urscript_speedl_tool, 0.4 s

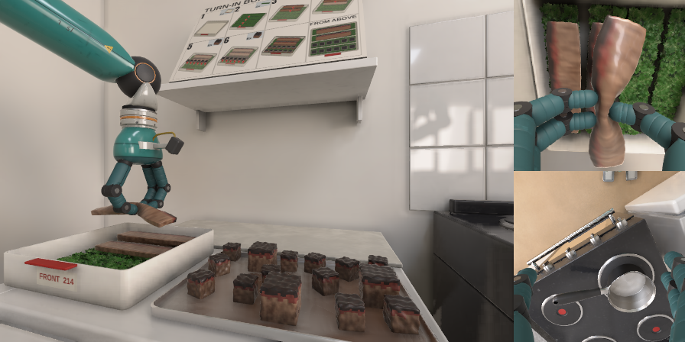R 351 -161 -35, 0 100 0, -69 0 72, 126, tips 0 -75 146, 12 74 147, -12 74 147. L -204 74 439, 0 100 0, -31 0 -95, 9, tips 0 17 129, 12 -10 131, -12 -10 131. Base. Head 46 0. Camera 1007, 0 0 100, 100 0 0

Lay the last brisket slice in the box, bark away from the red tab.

speedl(in_tool([0.000, 0.000, 0.000, 0.00, 0.00, 0.00]), a=5) # right
rq_move(0) # right
set_thumb([0.000, 0.000, 0.000]) # right
set_index([0.000, 0.000, 0.000]) # right
set_middle([0.000, 0.000, 0.000]) # right
speedl(in_tool([0.000, 0.001, 0.083, 0.00, 0.00, 0.00]), a=5) # left
rq_move(240) # left
set_thumb([0.000, 0.000, 0.000]) # left
set_index([0.000, 0.000, 0.000]) # left
set_middle([0.000, 0.000, 0.000]) # left
set_base([0.000, 0.000, 0.000])
set_head([0.00, 0.00])
